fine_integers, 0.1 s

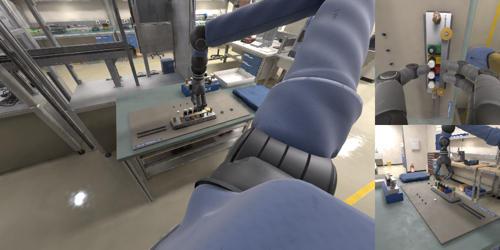R 496 -582 121, 1 0 -100, -89 46 -1, 28, tips 0 -28 164, 15 22 160, -15 22 160. Base. Head -48 44. Camera 108 -70 585, 48 -53 -70, -74 -67 0
49550,-58210,12105,-16265,26813,-104,2787,0,-2819,16395,1517,2222,15990,-1517,2214,16013,0,0,0,-8392,7665

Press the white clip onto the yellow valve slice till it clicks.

52670,-57713,13456,-14769,27785,20,2594,0,-2519,15995,1517,2238,15982,-1517,2230,16005,15,-8,8,-8380,7665
